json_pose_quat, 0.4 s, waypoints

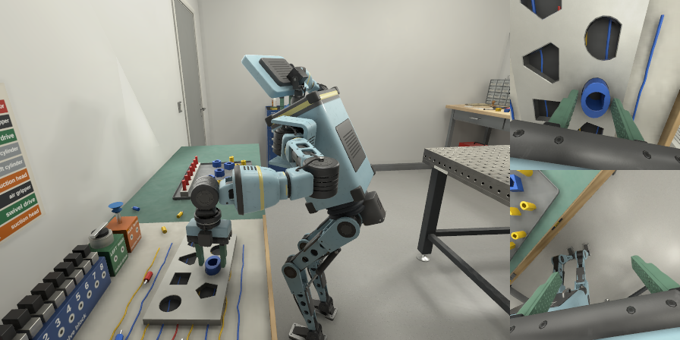R 307 -303 331, 0 0 -100, 0 -100 0, 110. L 87 714 41, 0 0 -100, -93 -36 -1, 52. Base. Camera -347 1202 528, 48 -81 -33, -87 -49 -4
{"right": {"position": [0.307, -0.303, 0.331], "rotation": [0.002, -1.000, 0.000, 0.000], "gripper": 0.110}, "left": {"position": [0.087, 0.714, 0.041], "rotation": [0.003, -0.824, 0.566, -0.001], "gripper": 0.052}, "base": [0.000, 0.000, 0.000]}

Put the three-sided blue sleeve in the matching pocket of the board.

{"left": {"position": [0.120, 0.678, 0.081], "rotation": [0.003, -0.820, 0.573, -0.001], "gripper": 0.064}}
